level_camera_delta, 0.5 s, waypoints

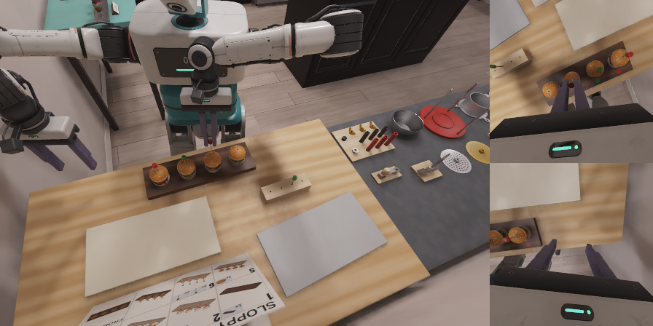R -434 568 346, 0 100 0, -100 0 -7, 74. L -76 574 447, 1 97 -23, -100 0 -6, 13. Base. Camera 736, 4 84 54, 100 -5 0

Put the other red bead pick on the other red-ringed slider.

L500535500499501500497 B500500500
